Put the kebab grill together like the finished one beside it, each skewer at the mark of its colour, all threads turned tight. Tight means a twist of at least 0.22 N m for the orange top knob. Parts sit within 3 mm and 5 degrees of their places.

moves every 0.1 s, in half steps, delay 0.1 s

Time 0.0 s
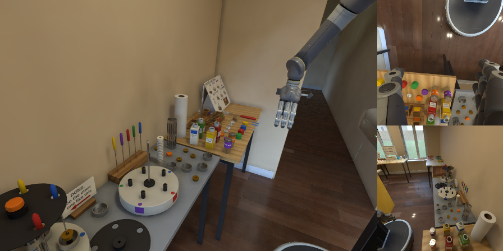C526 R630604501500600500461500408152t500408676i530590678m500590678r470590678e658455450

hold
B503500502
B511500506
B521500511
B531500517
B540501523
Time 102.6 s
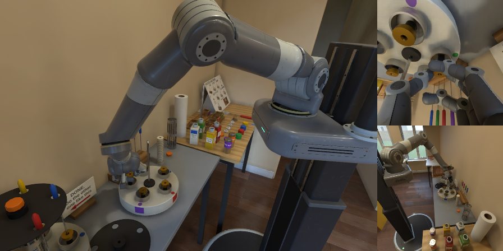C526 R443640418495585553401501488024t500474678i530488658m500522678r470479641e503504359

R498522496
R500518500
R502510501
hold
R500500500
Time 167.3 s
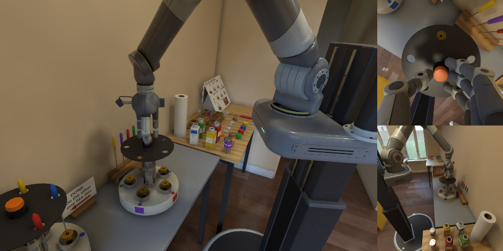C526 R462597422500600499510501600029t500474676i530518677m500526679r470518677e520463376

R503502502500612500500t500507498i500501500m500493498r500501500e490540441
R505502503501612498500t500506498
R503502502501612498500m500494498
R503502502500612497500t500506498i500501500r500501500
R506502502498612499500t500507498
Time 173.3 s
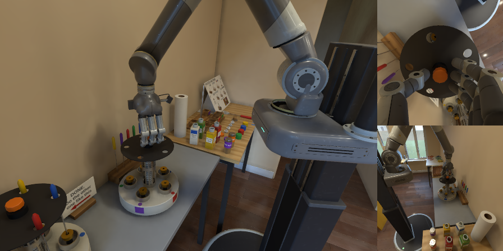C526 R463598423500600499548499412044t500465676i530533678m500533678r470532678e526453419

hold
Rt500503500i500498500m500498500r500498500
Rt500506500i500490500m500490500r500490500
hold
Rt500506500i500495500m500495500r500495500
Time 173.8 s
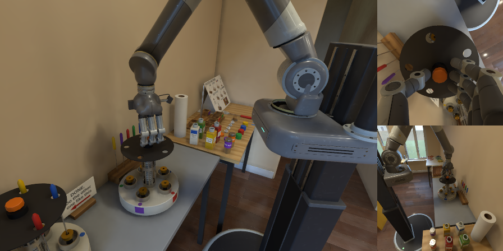C526 R463598422500600499547499412033t500470676i530526678m500526678r470526678e526453418

Rt500506500i500497500r500497500
Rt500508497i500497499m500496499r500497499
Rt500518493i500492497m500490497r500492497
Rt500524490i500489496m500486495r500489496
R500498497500502500500t500520492m500486496
R501498496500526500500t500519493i500494499m500484496
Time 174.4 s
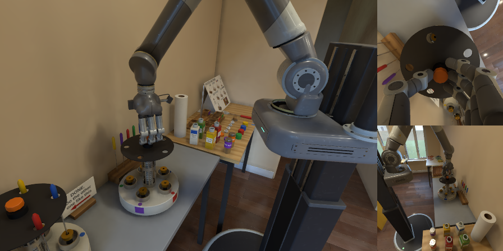C526 R462598423500600499547499412028t500476675i530516675m500526678r470515675e526453419

R501498496500560500500t500516494i500498500r500498500
R501498496500588500500t500514495i500501501m500486496r500501501e495498462
R501498496501604498500t500511497i500503502m500488497r500503502
R501498496501612498500t500508498i500504502m500490498r500504502
R500498497500614500500t500507498i500504502m500491498r500504502
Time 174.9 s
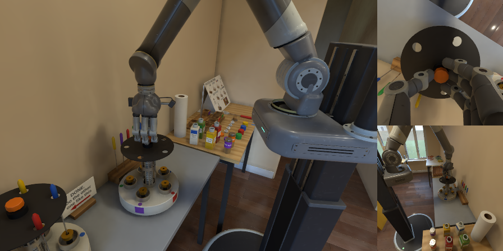C526 R463598423501600499476499403028t500475675i530514676m500527678r470514675e525453410

R498498499500612500500t500505498i500504501m500492498r500504501
R497500500501612498500t500503499i500504501m500493498r500504501
R497500500501612498500t500502500i500504501
R499498502501612498500t500502499i500502500m500492498e494508449
R500498503501612498500t500505498m500491498
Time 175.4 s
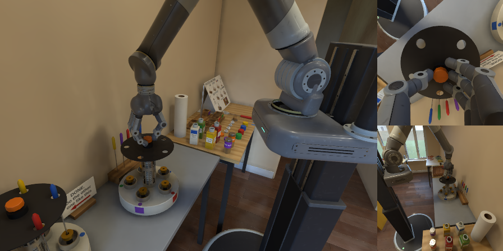C526 R462598422500600499403500477030t500474676i530520677m500527678r470519677e523454398

R502500501501610498500t500506498i500499500r500499500
R502500501501610498500t500508498
R502500501500612500500t500509497i500498499m500490497r500498499
R502500501500612500500
R500500503501610498500t500508498e492524445
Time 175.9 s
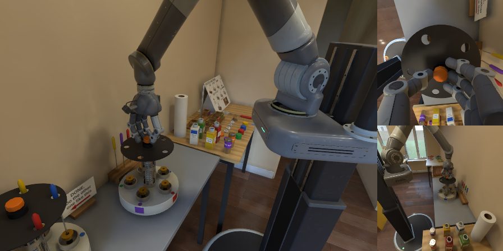C526 R462598422500600499435501576029t500474676i530519677m500526678r470518677e521458386

R500500503501610498500i500499500r500499500
R502500501501612498500
R502500501500612500500
R500500503500610500500t500508498m500491498e491536444
R502500501500612497500t500507498i500501501m500492499r500501501
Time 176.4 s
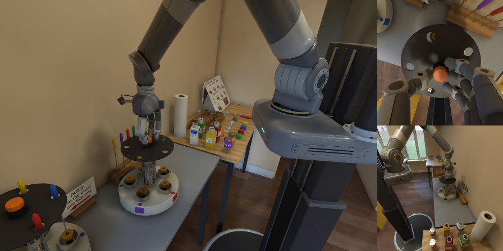C526 R462598422500600499536501593029t500474676i530517676m500526678r470517676e519467370

R502500501500612497500t500506498m500493499
R503500502501612498500t500505499i500502501r500502501
R503500502500610500500t500503499i500502500m500494498r500502500
R502500501500610500500t500503499m500495498
R502500501501610498500t500503499i500502500r500502500
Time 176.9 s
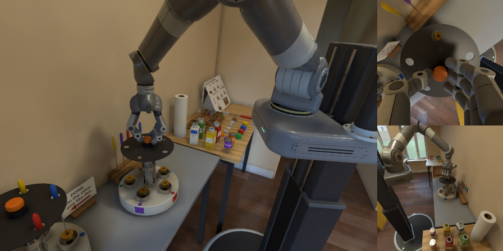C526 R462597422500600499599500511029t500472677i530519677m500525679r470519677e517480356

R502500501501600498500
R502500501500584500500t500506498i500499500m500494498r500499500e493550468
R502500501498552499500t500508498m500493498
Ri500498500m500492498r500498500
R502500501500502500500t500507498m500493498
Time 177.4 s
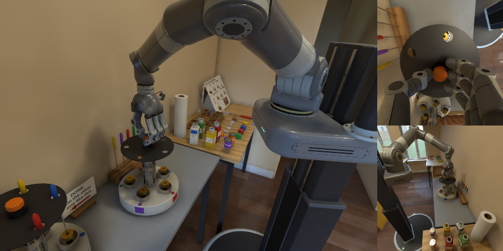C526 R462597422500600499581499441029t500473676i530520677m500525679r470519677e516490349

Rt500504498i500501500m500495498r500501500
Rt500502499m500496499
Rt500501500i500501500m500498500r500501500
Rt500501500m500501500
Rt500499500i500501500m500502500r500501500
R500500500t500498500i500503500m500503500r500503500
Rt500496500i500505500m500504500r500505500
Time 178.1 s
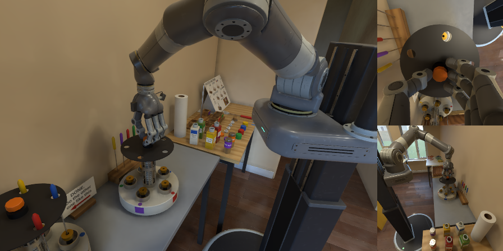C526 R462597422500600499581500441032t500471677i530520677m500527679r470520677e516490349

Rt500490499i500513500m500509499r500513500
Rt500492499m500506499
Rt500495500i500509501r500509501
Rt500499500m500501500
R500500500500498500500
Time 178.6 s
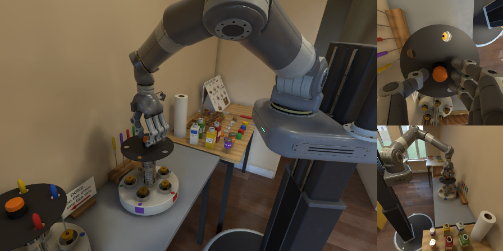C526 R462597422500600499581500441048t500463676i530533678m500534678r470533678e516490349

R500500500500474500500r500501500
R500500500500442500500
R499498502500416500500
R499498502500400500500
R499500502500394500500
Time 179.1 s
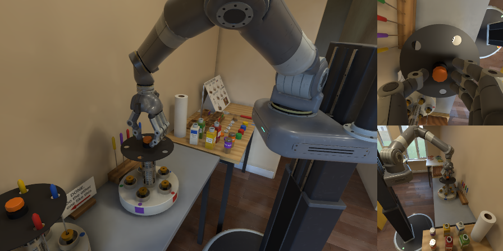C526 R462598422500600499599499488048t500463676i530534678m500535678r470534678e517481356

R499500502500394500500
R498498499500394500500
R498498499500394500500
R500500500500392500500
R499500502502392501500
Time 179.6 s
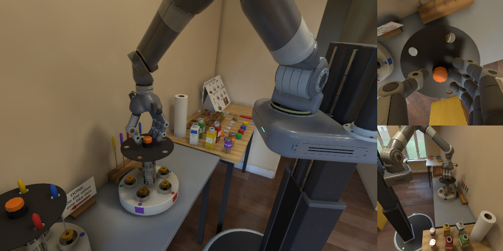C526 R462598423501600500560499580048t500463676i530534678m500535678r470534678e518468370

R499498502502394501500
R500498500502394501500e511472543
R500500500502394501500
R500500500502394501500
R499498502500394500500
